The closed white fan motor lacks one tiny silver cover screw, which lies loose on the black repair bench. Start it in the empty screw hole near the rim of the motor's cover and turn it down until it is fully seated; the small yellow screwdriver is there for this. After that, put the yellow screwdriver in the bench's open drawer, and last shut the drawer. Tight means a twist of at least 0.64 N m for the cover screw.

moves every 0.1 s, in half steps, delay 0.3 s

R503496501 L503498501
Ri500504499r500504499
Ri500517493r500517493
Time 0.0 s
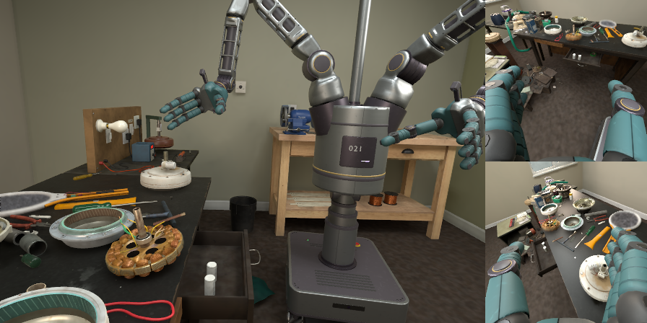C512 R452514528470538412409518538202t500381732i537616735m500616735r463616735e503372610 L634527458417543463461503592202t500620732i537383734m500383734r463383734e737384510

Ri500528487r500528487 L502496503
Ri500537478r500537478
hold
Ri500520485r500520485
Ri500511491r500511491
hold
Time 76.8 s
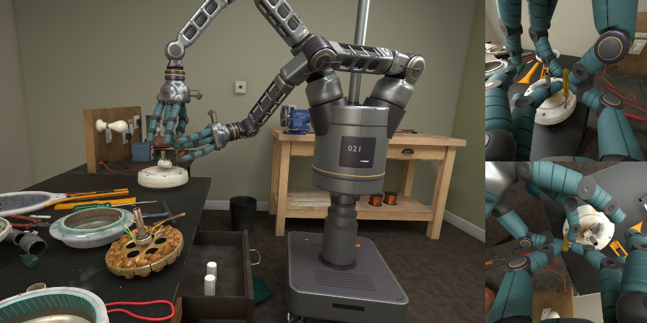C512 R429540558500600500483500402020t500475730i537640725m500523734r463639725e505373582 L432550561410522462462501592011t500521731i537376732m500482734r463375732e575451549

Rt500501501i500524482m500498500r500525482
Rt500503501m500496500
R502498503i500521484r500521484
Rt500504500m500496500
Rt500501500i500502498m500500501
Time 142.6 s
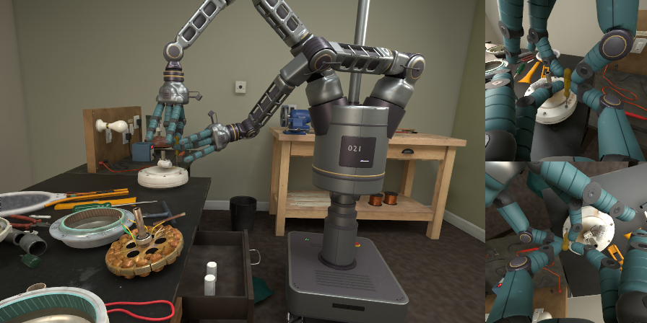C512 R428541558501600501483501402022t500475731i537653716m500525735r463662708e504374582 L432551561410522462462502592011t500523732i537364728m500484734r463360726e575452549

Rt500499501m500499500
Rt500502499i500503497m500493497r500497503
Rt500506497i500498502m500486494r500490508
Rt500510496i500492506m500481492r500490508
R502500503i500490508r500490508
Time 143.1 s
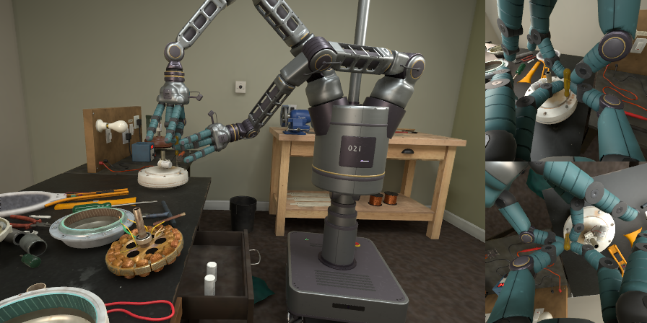C512 R428541559500600501483501402013t500480732i537660711m500521735r463664707e504374582 L432551560410522462461502592010t500523732i537364728m500484735r463360726e575452549

Ri500490507r500490507 Lt500491497i500495497m500510496
R502500503i500495504r500490507 Lt500497499i500498499m500504499r500499500
R502502503498506501500i500497502r500489507 Lt500501500i500499500m500499500
R502502503498542501500r500489507 Lt500501500i500502501
R503502505498586501500i500499500r500489506 Lt500502500m500498500r500499500
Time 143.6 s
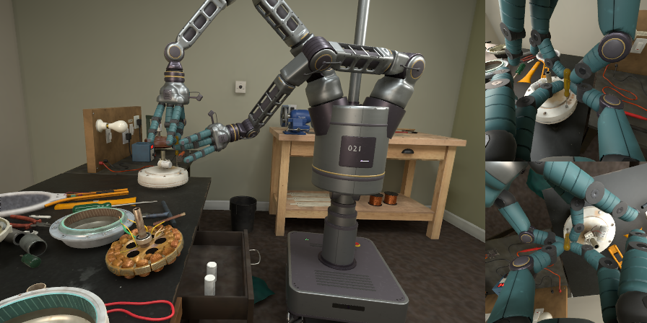C512 R428542559500600501483501401009t500481731i537644723m500519734r463650718e504374582 L432551561410522462462502592010t500523732i537363727m500484735r463360726e575451549

R506502503498612501500i500498501r500489506e503512454 Lt500502500m500497500
R509502504500620500500i500496502r500489506 Lt500505500i500491494m500493500r500495497
R511502503500620500500i500494504m500482493r500490505 Lt500505499i500479486r500486490
R509502504500620500500 Li500483488r500485489
R508502502500618500500i500495503r500495502 L502496503t500500499i500478484r500484487
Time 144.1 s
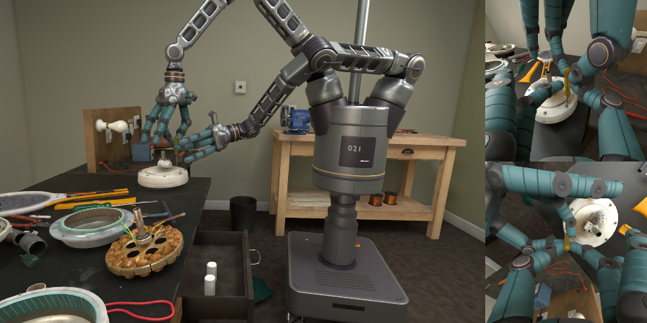C512 R428542559500600500429500429009t500482730i537642724m500519734r463634727e506374575 L433552560410522462462501592016t500526732i537368730m500481735r463360725e575451548

R507500500500618500500i500499500 Lt500498500i500486489r500489491
R508500498500618500500 Li500487489r500492493
R510500497498618501500i500499500 L503496501i500493494r500495496
R510500497501620502500i500496502 Lt500498500r500498498
R508500498501620502500 Li500495495
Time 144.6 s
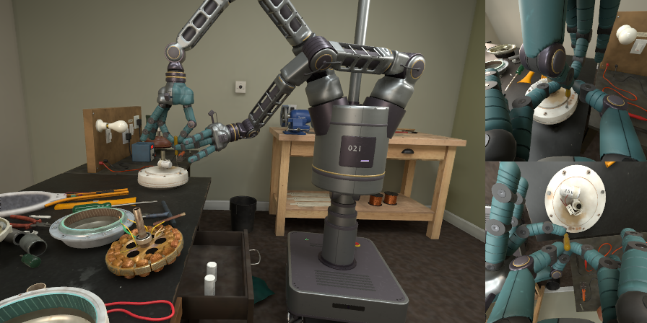C512 R429542559500600500408500539009t500482730i537635728m500519734r463624732e510376564 L432551560410522462462501592024t500528732i537341711m500476735r463338709e575451548

R507500496500618500500i500495502 Lt500498500i500497497
R505500497498614501500 Li500497497
R503500498499580503500i500496501m500484494 Li500495495
R502500499501534502500i500495502 Li500495495
hold
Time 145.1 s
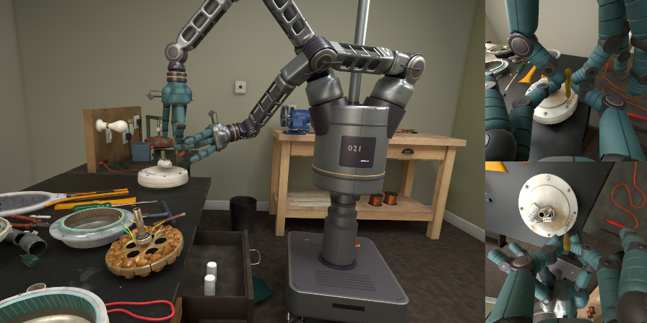C512 R431542558501600500490501600008t500482731i537630730m500518734r463624732e514380551 L432551560410522462462501592023t500527732i537339710m500476735r463336707e575451548

R501498502 Li500495495
Li500496497m500502500
Lm500506500
hold
Lm500506500
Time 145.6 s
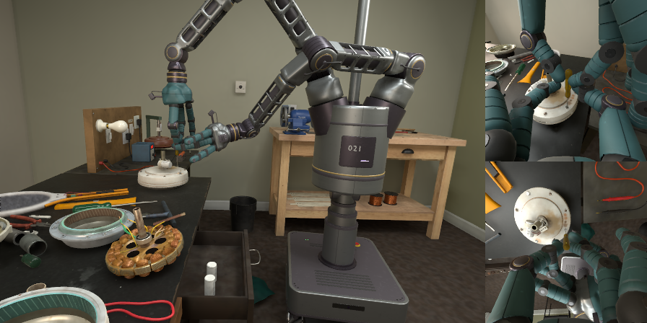C512 R431542558500600500505500600007t500482731i537625732m500517733r463625732e515380549 L432551560410522462462501592023t500527732i537339710m500476735r463336707e575451548

Lt500497499i500501500m500504498r500501500
Lt500493498i500506505m500509496r500505505
Lt500488496i500510508m500515493r500510508
Lt500487495i500510508m500518492r500510508
Lt500487495i500510508m500517493r500510508
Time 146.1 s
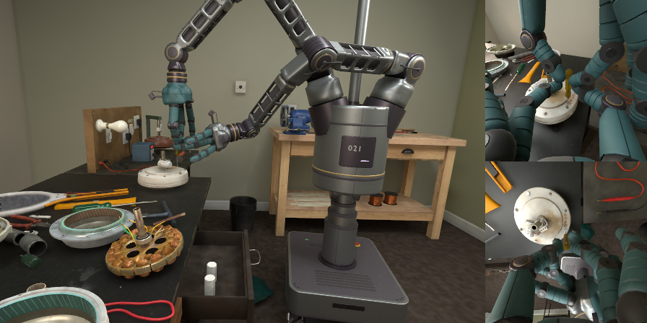C512 R431542558500600500505500600007t500482731i537625732m500517733r463624732e515380549 L432551560410522462462501592019t500527732i537337707m500480735r463337707e575451548

Li500510507r500510507
Li500511507r500511507
Li500511507r500511507
Li500511507m500513495r500511507
Li500511506r500511506
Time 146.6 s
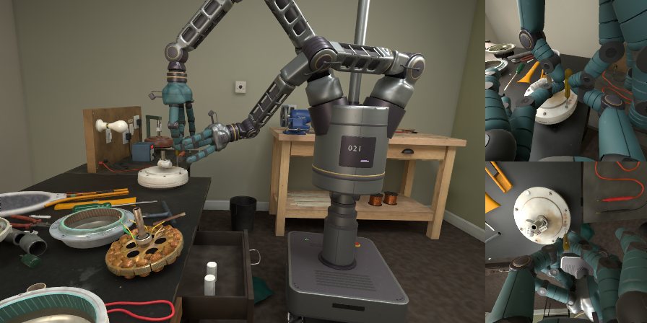C512 R431542558501600500504500600007t500482730i537625732m500517733r463624732e515380549 L432551560410522463462501592011t500524731i537352719m500485732r463351719e575451548

Li500511506r500511506
Li500511506r500510505
Li500509504r500509504
hold
Li500503501
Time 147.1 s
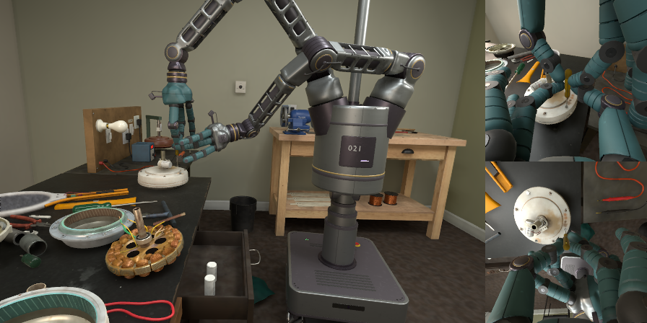C512 R431542558501600500504500600007t500482730i537625732m500517733r463624732e515380549 L432551560410522463462500592011t500524731i537368729m500485732r463368729e575451548

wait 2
Rt500505498m500491497 L504496500
Rt500501500m500498500
Rt500499500m500501500
R500498500501494502500t500498500m500501500
R498498501501454502500t500497500m500502500
R498498501500412500500t500496500m500503500
R497496502500388500500t500495501m500504500
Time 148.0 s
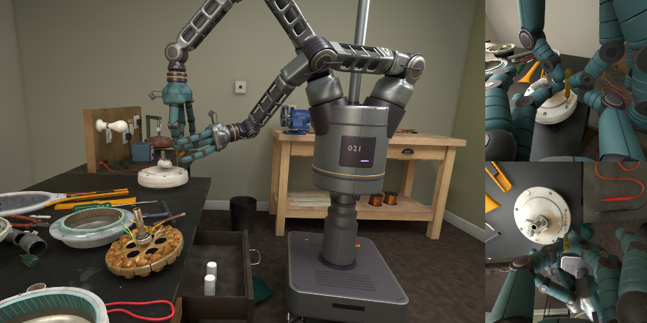C512 R431542558501600500504500600009t500481730i537625732m500518734r463624732e515380549 L432551560410522463462500592011t500524731i537376732m500485732r463375732e575452548

R497496502500382500500t500495500m500505500 L504496502
R497496502499382498500t500496501m500505501e476498542
R498496501499384498500
R498496501499386498500t500497501m500504501
R498494501500386500500
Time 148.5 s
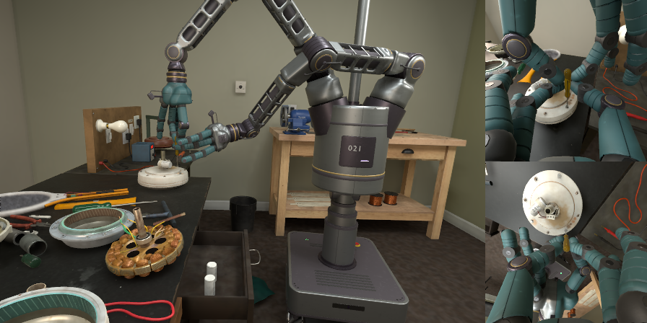C512 R430542558500600500426500568015t500478730i537625732m500521732r463624732e511376561 L432551560410522462461501592010t500524731i537376732m500485732r463375732e575452548

R499492503500384500500i500511494m500499500r500511495 Lt500491497m500511496r500501501
R499492503500384500500i500522488m500499501r500522488 Lt500494498i500501501m500506498r500502501
R499494503500386500500t500499501i500522487r500522488 Lt500496499m500504499r500501501
R499494503500386500500t500498501i500521486m500500501r500521486
R499494503502388499500i500518487r500518487
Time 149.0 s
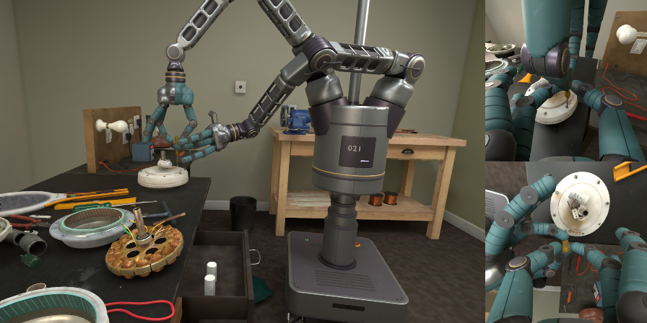C512 R429542558500600500406500467022t500475731i537630730m500524734r463629730e507374573 L432551560410522462462501592010t500524731i537376732m500485733r463376732e575451548

R498494504500396500500r500515489 Lt500494498i500499499m500506497r500499500
R496496505500432500500i500508494 Lt500491497m500508497
R500498504500474500500 Lt500491497m500510496
Rt500498501 Lt500490496m500511495
Lt500489496m500513495
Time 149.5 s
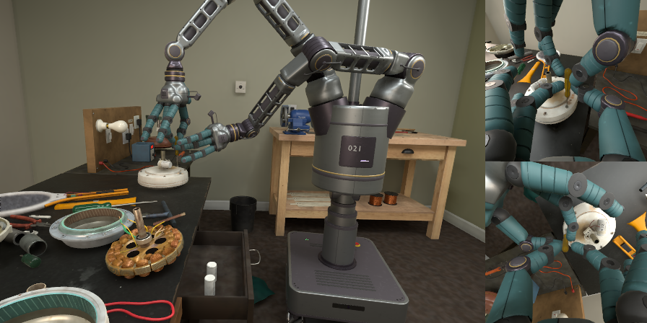C512 R428541558501600500481500402022t500474731i537661710m500524735r463662709e505374582 L432551560410522462461502592011t500525732i537376732m500485733r463375732e575451548

Rt500500501i500503497m500498500r500502498 Lt500488496m500514494
R504498502t500504501m500495500
R506498503m500495500 Lm500515494r500501500
Rt500504500i500501499m500495500
R505500501t500501500m500498499
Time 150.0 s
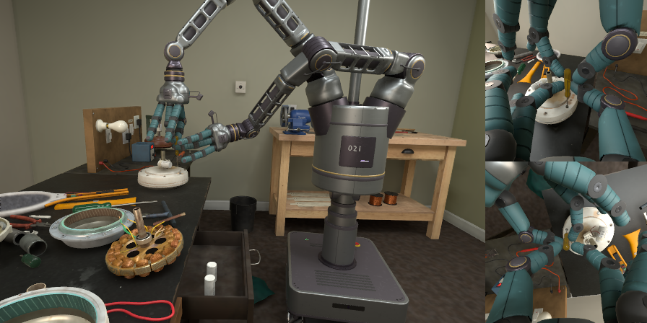C512 R428541558501600500483501401019t500475732i537663707m500523735r463663708e505374582 L432551560410522462461502592010t500523731i537376732m500485733r463375732e575451548

Rt500503498i500496504m500493497r500496503
Rt500507497i500491508m500487494r500491508 Lt500490496m500513495
Rt500511495i500490508m500482492r500490508 Lt500489496m500515494
Ri500490508m500483493r500490508 Lt500492497i500501501m500510496
Ri500490508r500490508 Lt500493498m500508497
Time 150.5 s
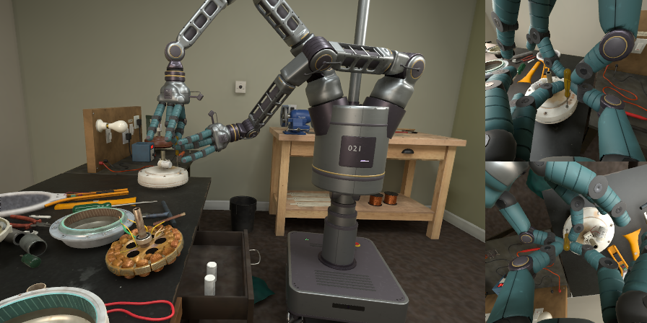C512 R429541558500600501483501401012t500479731i537661709m500519734r463661710e505374582 L432551560410522462462501592010t500523731i537376732m500485733r463376733e575451548

Rt500509497i500490507r500490507 Lt500497499i500501500m500503499
R504500502498506501500i500489507r500489507 Lt500501500i500500499m500499500
R504500502498540501500i500489507r500490506 Lt500501500i500499499
R504500502500580500500i500489506m500483494r500489506 Lt500502500m500499500
R504500502500602500500i500489506r500489506 Lt500503500m500498500
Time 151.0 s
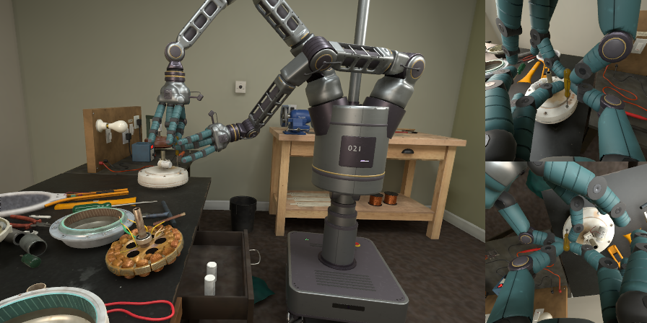C512 R429541558500600500482500402010t500480730i537646721m500519733r463646721e505374582 L432551560410522462462501592011t500524732i537377733m500484733r463376733e575451548

R504500502500608500500i500491505r500490505 Lt500503500
R505500504500608500500i500491504r500492504 L501494502m500499499
R505500501500608500500i500493503r500493503e505516453 Li500491496m500497500r500490495
R505500501500606500500 Lt500499500i500480489m500496501r500478488
R504498500500602500500 L504496502t500499500i500478488m500496501r500474485
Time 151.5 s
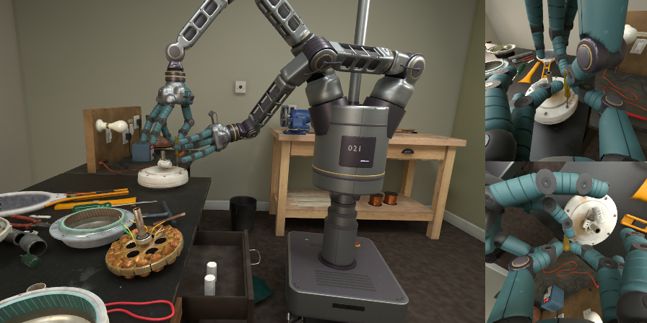C512 R429542558500600500418500442010t500480730i537631729m500518734r463631729e507374575 L432551560410522462462501592017t500527732i537376732m500482733r463376733e575451548

R503498501501568502500 Li500478487m500497501r500478486
Li500483489m500498501r500482487
Li500485489r500486489
Li500489491m500499500r500490492
R502498503498504501500 Lm500499500
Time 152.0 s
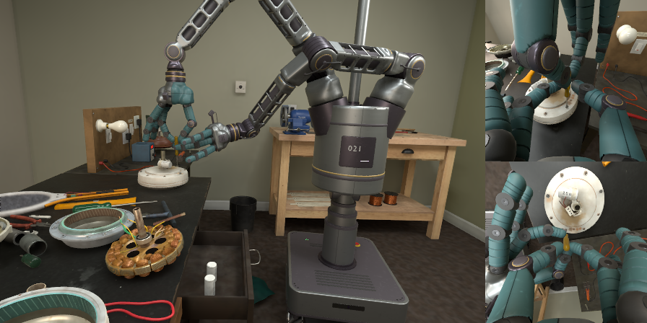C512 R429542558500600500402500518010t500480730i537626732m500518734r463625732e510375567 L432551560410522462461501592021t500527732i537350718m500477734r463349717e575451548

R504498502498538501500 Lr500497498
R504498502500574500500
R503498501500562500500 Li500499499
R500498500500528500500
R501498502
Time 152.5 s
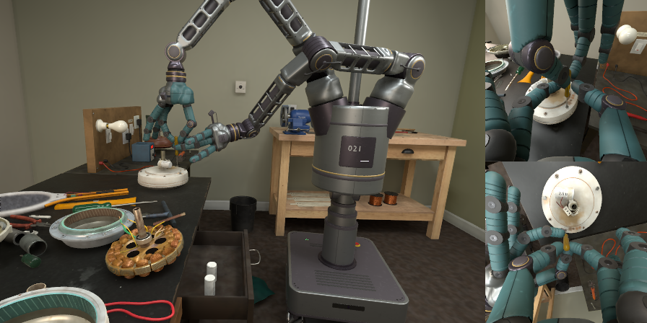C512 R430542558500600500406500535010t500480730i537626732m500518734r463625732e511375564 L432551560410522462462501592022t500527732i537337707m500476734r463336707e575451548

hold
Lt500501500
L501492502495500499500
L501490502486500496500
L499490503486500496500
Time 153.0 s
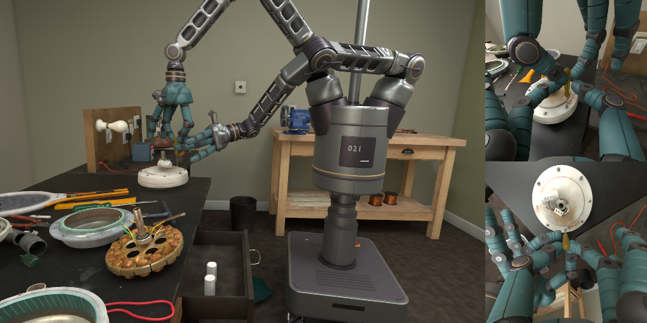C512 R430542558501600500415500553009t500480730i537626732m500518734r463625732e511376563 L432551560410522462462501592022t500527732i537336707m500476734r463336707e575451548

hold
hold
hold
L503492501495500499500t500495500m500505500
L501490502489500497500
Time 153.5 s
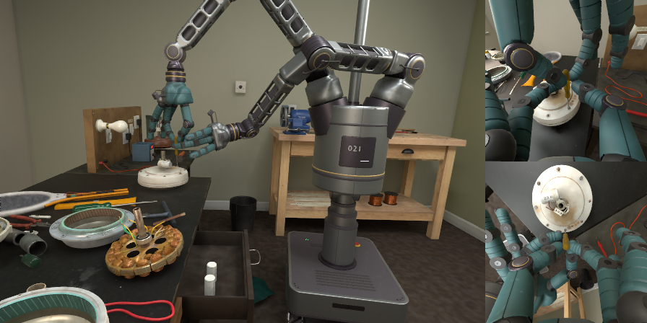C512 R429542558500600500415500553009t500480730i537626732m500518734r463625732e511376563 L432550560411521461462509592023t500527732i537336707m500476734r463336707e574450551

Lm500505500
Lt500495500m500499500
Lt500494500
Lt500494500
Rt500508497i500499501m500488495 Lt500496498i500501501m500509497r500501500
Rt500503499i500499500m500496498 Lt500496498i500501500m500505498r500501500
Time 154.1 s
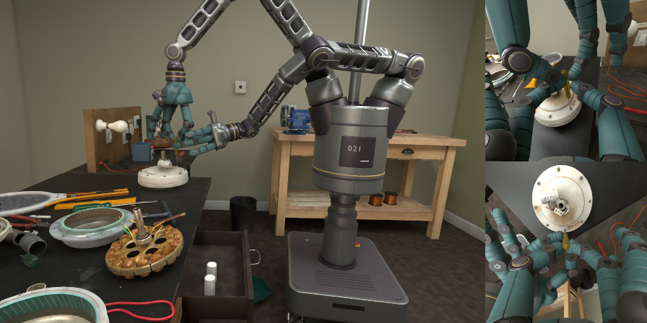C512 R429542558500600500415500553007t500481730i537626732m500516733r463625732e511376563 L432550560411521460462514591017t500524732i537336707m500478735r463336707e573449553

Rt500499500i500501500m500501500 L502496499t500487494i500505505m500519492r500504503
Rt500498500i500501500m500501500 Lt500477490i500510508m500531486r500509507
R503500501500496500500t500498500m500502500 Lt500471486i500510508m500539480r500510508
R500498500500468500500t500497500m500503500 L504494502t500473487i500510508m500538481r500510508
R497498499500436500500t500496500i500499500m500506501 Lt500474488i500510507r500510507
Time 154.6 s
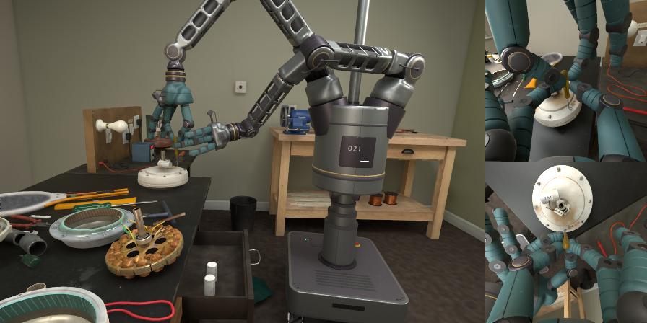C512 R430542558501600500415500553008t500480730i537626732m500516733r463625732e511376563 L432550560411521460462514591012t500521732i537338709m500481734r463338708e573450553

R496496500498418501500t500495501m500507502 Lt500477489i500511507m500536482r500511507
R496496498498412501500t500497500m500507502 Li500511507m500537482r500511507
R497494499500412500500t500499500m500504501 Lt500481492i500511507m500531485r500511507
R496492498500418500500t500499501i500519490m500502501r500519490 Lt500486495i500511506m500524490r500511506
R500494500500448500500t500499501i500522488r500522488 Lt500491497i500511506m500518493r500511506
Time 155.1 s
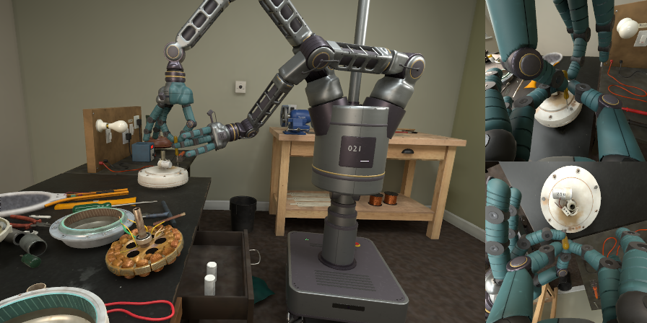C512 R429542558500600500400500509017t500476731i537625732m500521733r463625732e509375569 L432550560411521460462514591009t500517730i537355721m500480734r463355720e573449552

R501496502500482500500t500498501i500526484m500501501r500522487 Li500511506r500511506
Ri500521485r500521485 Li500510505r500509505
R501494502500502500500i500517487m500501500r500518487 Lr500508504
Rt500501500i500512490m500498500r500514489
R503496501t500504500m500495500r500507494
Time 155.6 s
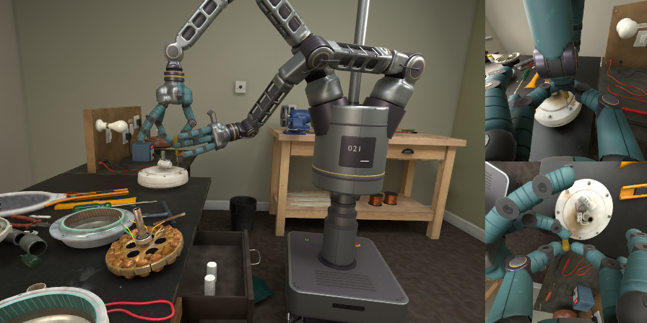C512 R428542557500600500408500461022t500474731i537652716m500524734r463650718e507375573 L432550560411521460462514591010t500518731i537373731m500480734r463372731e573450552

R503496498 Lr500499500
Rt500504500m500495500
Rt500504500m500495500
R501496502t500499500m500495500
Rt500503499i500499501m500495498r500499501
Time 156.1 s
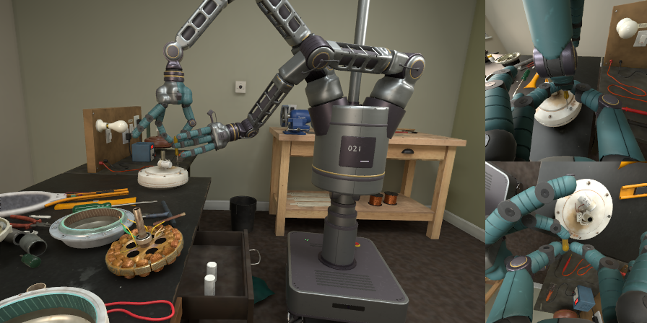C512 R428542557501600500408501461014t500477732i537664706m500519734r463664707e507375572 L432550560411521460462514591010t500518731i537376733m500480734r463375732e573450552

Rt500513495i500493506m500480491r500493506
Rt500524490i500490508m500467483r500490508
Rt500527487i500490508m500463479r500490508
R503492501t500527488i500490508m500462480r500490508 L504492502
R504488502i500490507r500490507 L502490503
